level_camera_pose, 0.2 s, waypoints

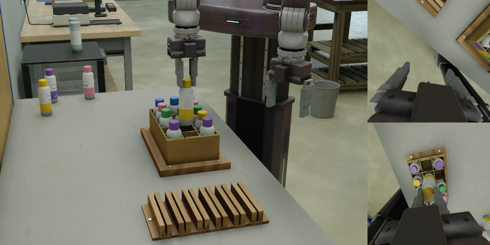R 7 395 1290, 0 100 -1, -97 0 -25, 27. L 265 429 1180, 0 100 0, -68 0 74, 94. Base. Camera 625, 0 37 93, 100 0 0
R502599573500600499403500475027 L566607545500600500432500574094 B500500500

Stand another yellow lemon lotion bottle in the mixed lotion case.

R502609573500600499403500475000 L566607545500600499433501574094 B500499501
